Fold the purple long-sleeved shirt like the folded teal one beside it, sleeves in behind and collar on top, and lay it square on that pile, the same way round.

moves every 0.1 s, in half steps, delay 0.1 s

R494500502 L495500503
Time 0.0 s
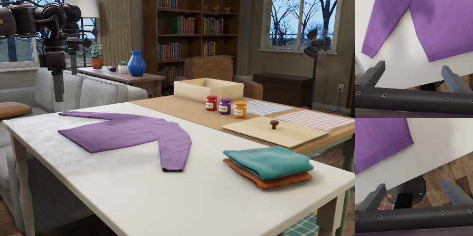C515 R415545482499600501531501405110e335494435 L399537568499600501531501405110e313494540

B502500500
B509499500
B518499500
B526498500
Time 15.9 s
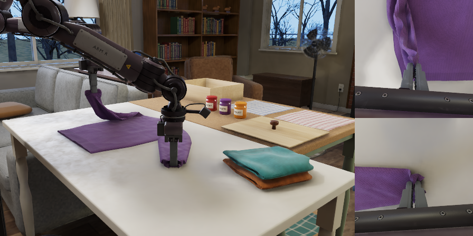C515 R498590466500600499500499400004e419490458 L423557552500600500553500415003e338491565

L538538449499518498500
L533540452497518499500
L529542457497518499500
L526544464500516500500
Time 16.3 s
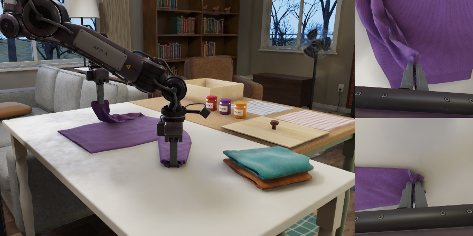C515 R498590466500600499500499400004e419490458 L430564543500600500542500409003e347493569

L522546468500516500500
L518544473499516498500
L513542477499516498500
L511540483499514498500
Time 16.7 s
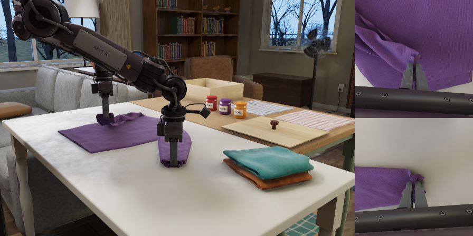C515 R498590466500600499500499400004e419490458 L435575535500600500530500405003e358494571

L510536486499512498500
L506534491500512500500
L504530495500512500500
L502524496500510500500
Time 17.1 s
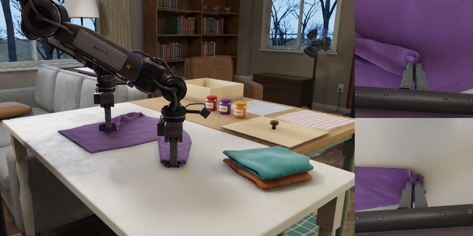C515 R498590466500600499500499400004e419490458 L438583532500600500521500402003e365494571

L499520496500510500500
L499510498
hold
L497500499
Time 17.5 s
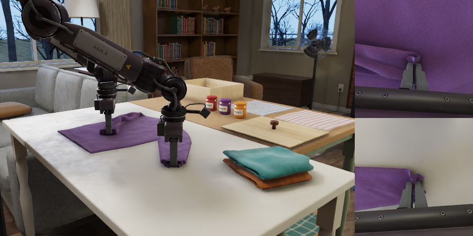C515 R498590466500600499500499400004e419490458 L438588532500600500514500401003e368493571

hold
hold
hold
R496504501500500500505 L500500500500500500531
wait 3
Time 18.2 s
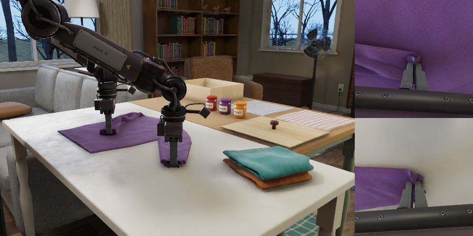C515 R498590466500600499500499400004e419491458 L438588532500600500514500401007e368493571

hold
hold
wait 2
L498498494
L500496486
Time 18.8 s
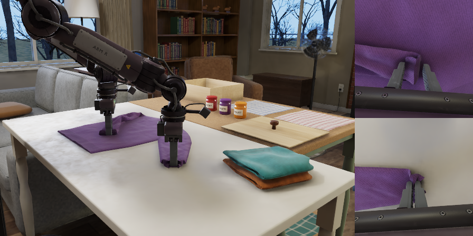C515 R498590466500600499500499400004e419491458 L438588532500600500514500401034e369493571

R496498501500498500500 L502494477e513498494
R496488501503494501500 L501488473
R495476503503490501500 L502476474
R493466504500490500500 L501462483
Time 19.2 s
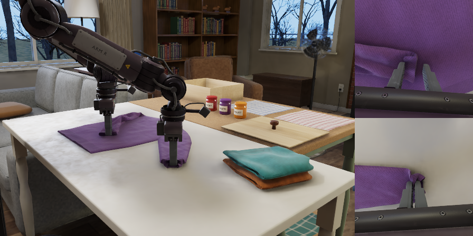C515 R498589466500600500503500400004e417491457 L439586527500600500514500401034e370494569

R493460507500490500500 L499452491
R489458509500488500500 L498452497500498500500
R489454512500488500500 L501458504500496500500
R486452514500486500500 L502464513500492500500
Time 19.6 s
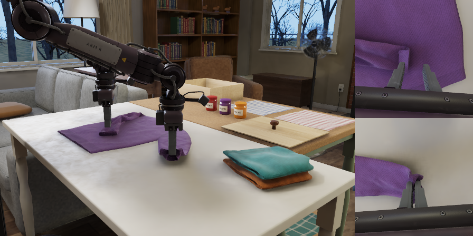C515 R496581467500600500511500401004e413492456 L439577525500600500515500401034e367494569

R483450518500486500500 L505466526500490500500
R479448523500486500500 L508468538500488500500
R475446528500484500500 L511470550500488500500
R470446531500484500500 L513472563500488500500
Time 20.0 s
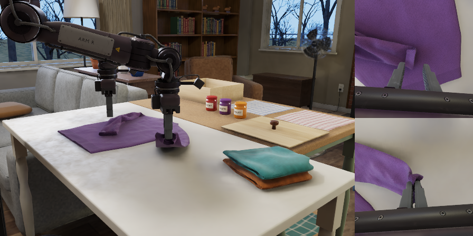C515 R493570471500600500521500402004e406494455 L441569530500600500522500402034e363494567

R467446536500484500500 L517474573500488500500
R464448540500482500500 L517474580500486500500
R459452544501482502500 L516476583500486500500
R456456546501482502500 L518476582500486500500
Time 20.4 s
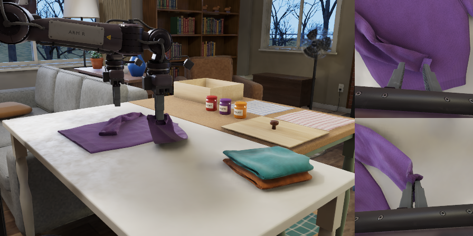C515 R485557480500600500535500406004e397495454 L445563548500600499533499406034e360495565

R453460552500482500500 L515476577503486501500
R452464554500482500500 L513474571502486499500
R448472556500482500500 L511472567500486500500
R446478560500482500500 L507474562500486500500
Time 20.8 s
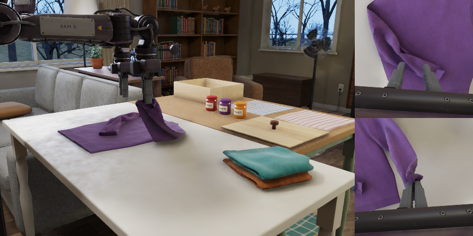C515 R475549491500600500548500412004e392495452 L449558565500600499543499410034e362495561

R444486561500482500500 L505476559502486499500
R444492561501480502500 L504476557502484499500
R444500561501480502500 L505478554500486500500
R445506562500482500500 L505480552501488502500
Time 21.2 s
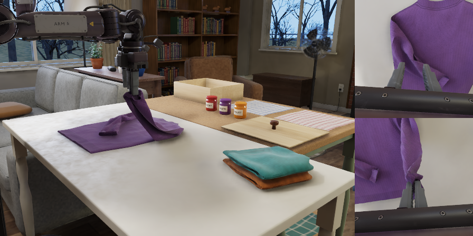C515 R463546505500600500560500420004e391494450 L450552578501600499553499415034e365494560

R446514560500482500500 L505482547500488500500
R448522556501482502500 L503482544500488500500
R450528555501482502500 L499484539502490499500
R453532552502482499500 L500486533502492499500
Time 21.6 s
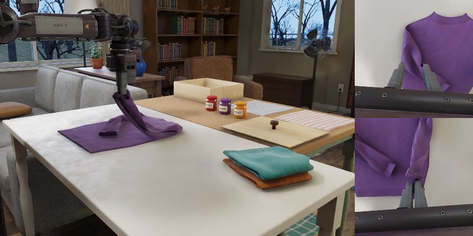C515 R453550517500600499569500428004e392494450 L451549587500600499559499420034e368494559

R455536549502482499500 L499490524500494500500
R459542544500482500500
R463544539500482500500
R465546535503482501500
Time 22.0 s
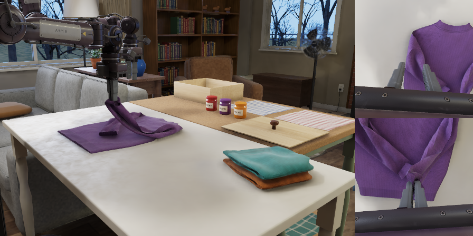C515 R443558528500600499578499438004e395495452 L451547593500600499563499422034e370494560

R470548531503484501500
R474548527502484499500
R478548522500484500500
R483546518500486500500
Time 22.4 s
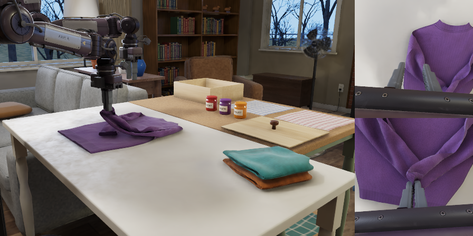C515 R437569535500600500586500448004e397495456 L451547592500600499563499422034e370494560

R486544514500488500500
R488540510502488499500
R490536507503488501500
R493534504501488502500
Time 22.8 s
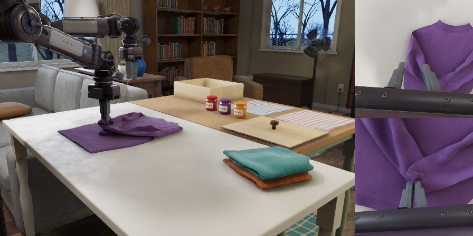C515 R434579539500600500590500457004e400494460 L451547592500600499563499422034e370494560

R497528502500490500500
R497522499500490500500
R499516498
R499506498502498499500 L499498498
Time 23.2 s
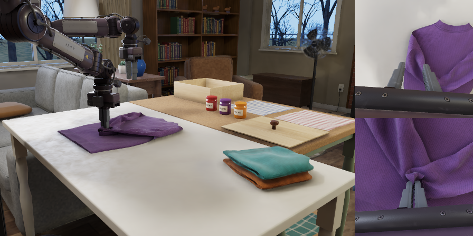C515 R433586540500600500594500465004e402494463 L451547592500600499563499422034e370494560

hold
hold
hold
hold
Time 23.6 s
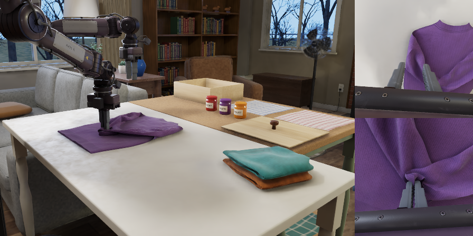C515 R433587540500600500594500466004e402494463 L451547592500600499563499422034e370494560

hold
R499500496 L498496497
hold
L498498497
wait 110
R499500498500498500522
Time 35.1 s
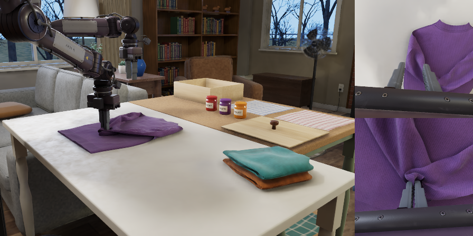C515 R433587540500600500594500466004e402494463 L451547592500600499563499422034e370494560

hold
R499498498500500500500
hold
hold
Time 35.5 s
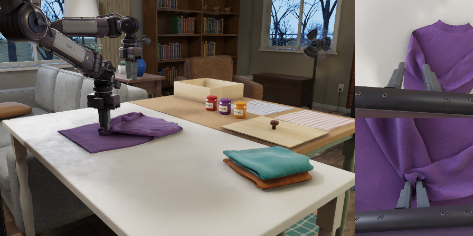C515 R433587540500600500594500466016e402494463 L451547592500600499563499422034e370494560

R499500498
hold
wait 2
R493498500
R483496504
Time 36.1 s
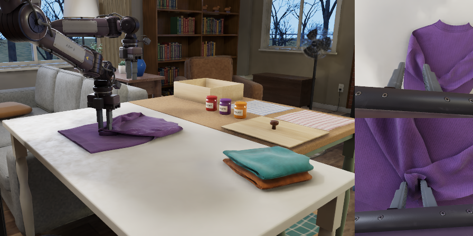C515 R433587540500600500594500466026e402494463 L451547592500600499563499422034e370494560

R476492507
R472486509
R476476507
R483466504
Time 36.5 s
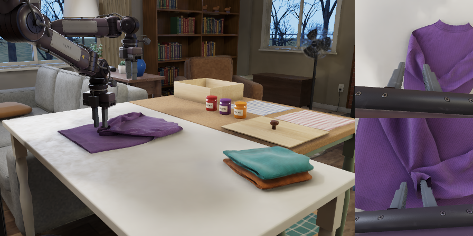C515 R427584542500600500594500466026e400494462 L451547592500600499563499422034e370494560

R488456501
R490452499500502500500
R489450498500508500500
R485450495500516500500
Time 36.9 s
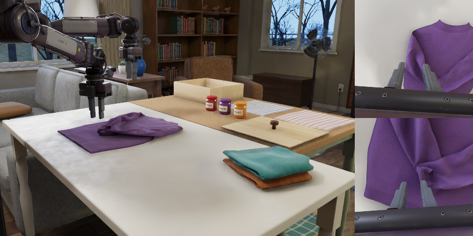C515 R425575542500600500594500465026e398494460 L451547592500600499563499422034e370494560

R485450495500520500500
R484448494500522500500
R485448491498522501500
R485450491498522501500
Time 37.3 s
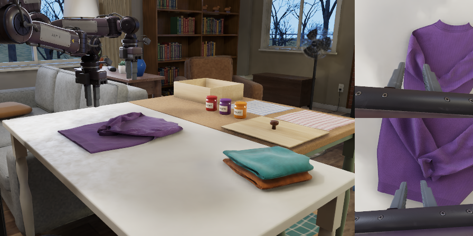C515 R422564541500600500587500451026e396495456 L451547592500600499563499422034e370494560

R483454492500524500500
R482458490500522500500
R485462488499522498500
R485466488499520498500
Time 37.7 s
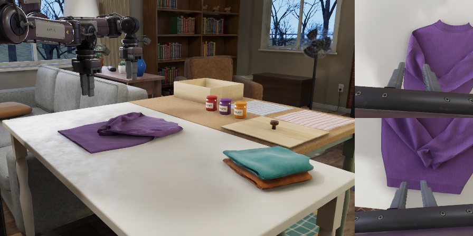C515 R419554539500600500577500437026e394495453 L451547592500600499563499422034e370494560

R485474488500518500500
R485478488500518500500
R486482490500516500500
R489488491500512500500
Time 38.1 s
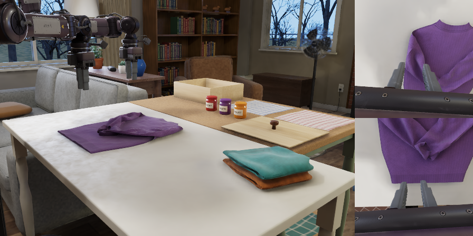C515 R416548537500600500567500426026e396495450 L451547592500600499563499422034e370494560

R492494491500508500500
hold
hold
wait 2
R499498498 L501498494 B500501500
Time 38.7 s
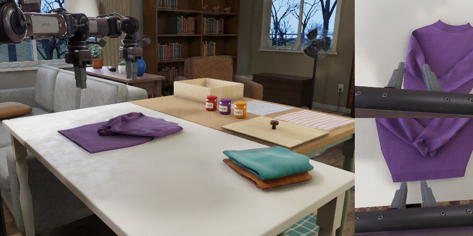C515 R414547536500600500564500423026e396494448 L451547592500600499563499422034e370494560

L502498492 B499503500
L504498492 B498505500
L504498492 B498505500
L507498488 B497506500
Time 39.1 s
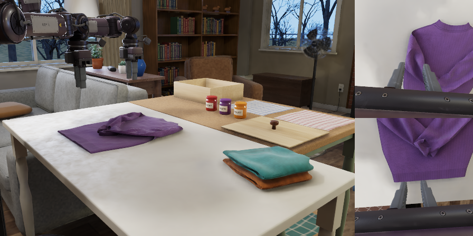C515 R414547537500600500564500423026e395494449 L451547592500600499563499422034e369494561

L509500485 B497507500
L509498485 B497508500
L509498485 B497509500
L512500482 B496509500
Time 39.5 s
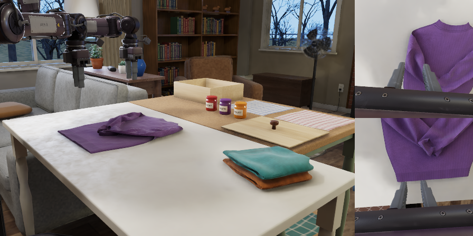C515 R411547540500600500564500423026e393494452 L451547592500600499563499422034e368494564

L511500483 B496509500
L510498482 B496509500
L511498481 B496510500
L512498482 B496510500
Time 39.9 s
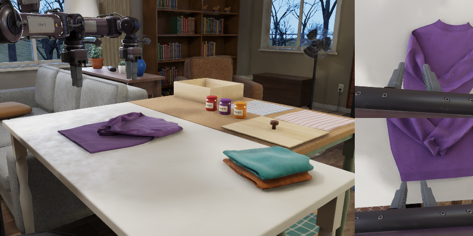C515 R408547544500600500564500423026e390494455 L451547592500600499563499422034e367494568

L511498483 B497509500
L510498486 B497508500
L509498485 B497507500
L509498485 B497507500
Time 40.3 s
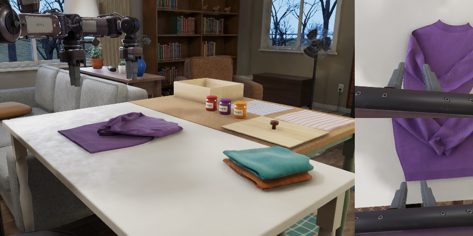C515 R406547547500600500564500423026e388494458 L451547592500600499563499422034e366493571

L506498487 B498506500
L503498491 B498505500
L504498492 B498503500
B499502500
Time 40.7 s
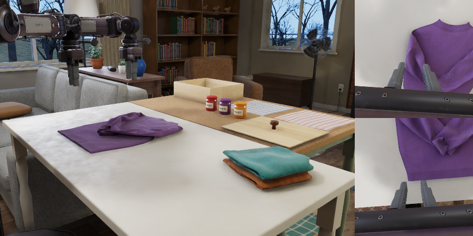C515 R404547549500600500564500423026e386494461 L451547592500600499563499422034e365493574

hold
hold
hold
hold
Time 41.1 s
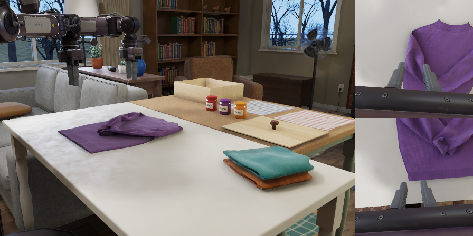C515 R404547549500600500564500423026e385494461 L451547592500600499563499422034e365493574

hold
hold
hold
hold
hold
hold
L499498498
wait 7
R499504498 L499504498
R499516498e499516503 L499516498e503516501
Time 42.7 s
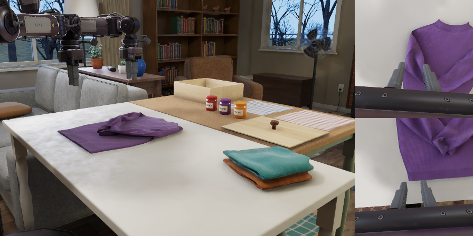C515 R404547549500600500564500423026e385494461 L451547592500600499563499422034e365493574

R499530498e499534503 L497528499e503534501
R499540498e498542501 L497540499e503542501
R499548498e498542501 L499548498e502540506
R497548499e498540501 L499548498e502540506
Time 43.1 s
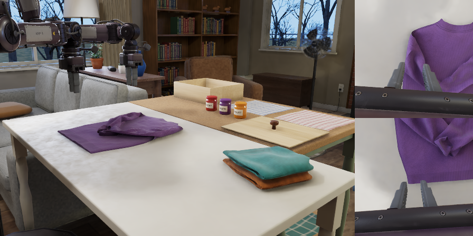C515 R404555549500600500564500423026e385500461 L451555592500600499563499422034e365499574

R497542499e498540501 L499542498e502540503
R499538498e498540501 L499538498e503540501
R499538498e499540503 L498538497e503540501
R499538498e501540502 L498536497e503540501
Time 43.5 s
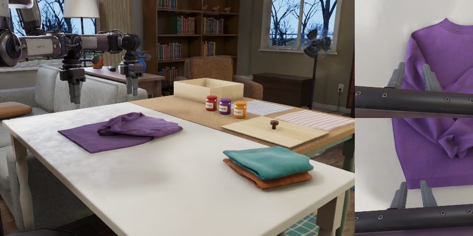C515 R404565549500600500564500423026e385509461 L451565592500600499563499422034e365508575

R499540498e499540503 L499538498e503540501
R499538498e498540501 L499538498e503540501
R499536498e498540501 L497536499e503540501
R499538498e499540503 L497538499e503540501
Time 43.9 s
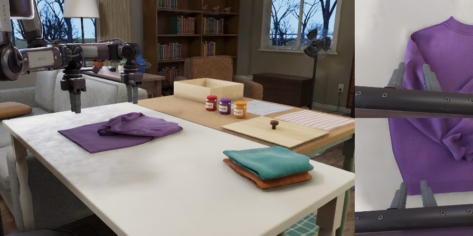C515 R404574549500600500564500423026e385518461 L451574592500600499563499422034e365517575

R499538498e501540502 L499538498e503540501
R499530498e501540502 L499530498e503540498
R499518498e501532502 L499516498e504530495
R499506498
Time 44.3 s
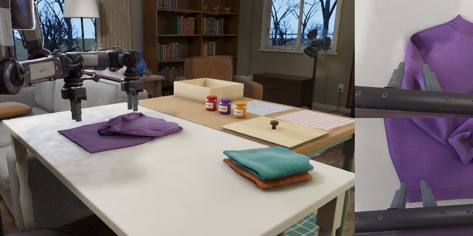C515 R404581549500600500564500423026e385529461 L451581592500600499563499422034e365528574

hold
hold
hold
hold
R497502502 L497502499499500498495
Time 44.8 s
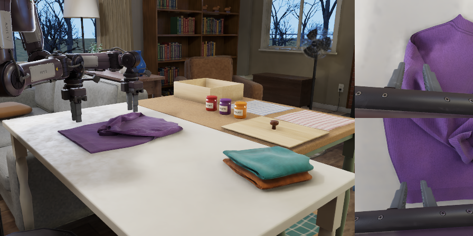C515 R404581549500600500564500423026e385529461 L451581592500600499563499422034e365528574

R494504506 L496502501
R491506508499500498500 L493504500499500498500
R489510509 L494508499496500498500
R491512508499502498500 L494512499495500496500
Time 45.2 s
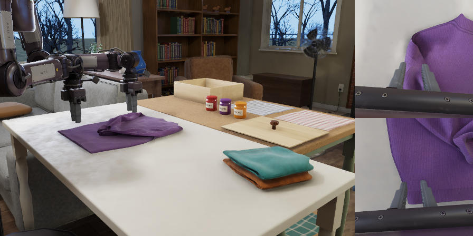C515 R403583551501600499564499423026e386529462 L450582592501600498563498422029e364528574

R493514507496502498500 L494512499495500496500
R494516506 L494514499498500497500
R497518502 L498516497498498497500
R497518499 L499516498
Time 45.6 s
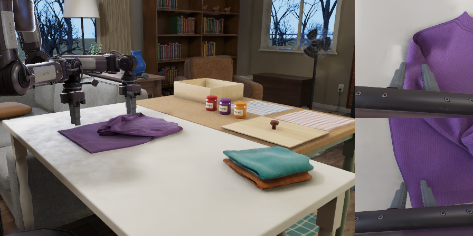C515 R402586553502600497563497422026e387529465 L450586592504600495563494422029e362528573

R498518497 L499516498500500500500
R499516498 L499514498500500500497
R499512498 L499510498
hold
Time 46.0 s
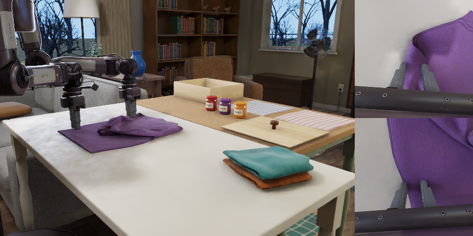C515 R401590553502600497563497422026e386529465 L450589592505600494563493423029e362528574

R499502498 L497502499500500500496
hold
L499500498
L499500498500500500503
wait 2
R499504498500500500497 L499502498500502500497
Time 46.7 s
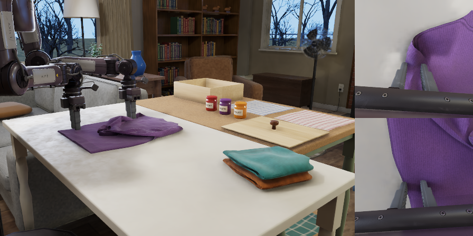C515 R401590553502600497563497422025e386529465 L450589592505600494563493423026e362528574

L499504498
R501506497 L499504498500500500497
R501506494500500500497 L501504497
R503506493 L501504494500500500497
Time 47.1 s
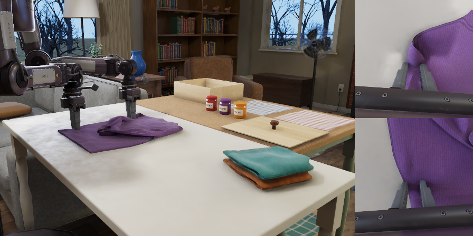C515 R401590553502600498563497422020e386529465 L450590592504600494563493423023e362528575

R504504492499500498497 L503504493
R503506491 L503502493500500500497
R504506492500500500497 L503504493
R503506491 L502504492500500500497
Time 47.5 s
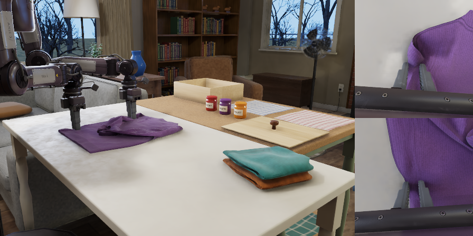C515 R402590552502600498563497422015e386529465 L450590591504600495563493423020e362528575

R503506491498500501497 L502502492
L503504493
R501506494499500498497
L499502496500500500508
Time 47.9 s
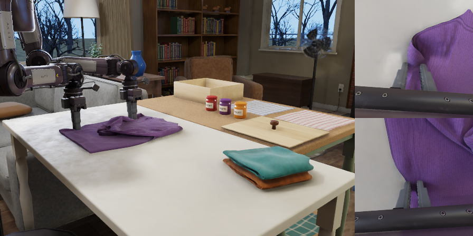C515 R403590551502600498563497422009e386529464 L451590590504600495563493423018e363528575

R501506494500500500497 L498502497500500500497
hold
R499506496498500501497 L498504497500500500497
hold
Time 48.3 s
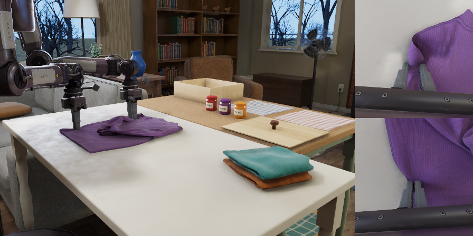C515 R403590551502600498563497423002e386529464 L451590590504600495563493423021e363528575

L497502499500500500497
L497502499
hold
R499506496499500498508
